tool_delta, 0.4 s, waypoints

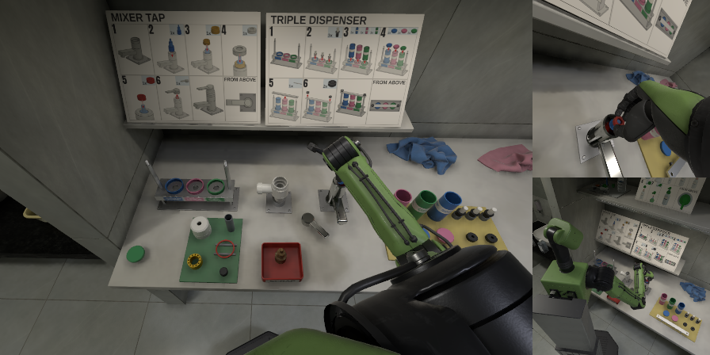R 239 640 487, 0 100 0, 71 0 71, 14, tips 15 33 123, 24 62 125, 6 62 124, -10 43 56. Base. Head -25 53. Camera 787, 0 80 60, 100 0 0

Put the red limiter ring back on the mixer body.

R500501511500500497504t500499500i500503500m500503500r500500500 B500500500
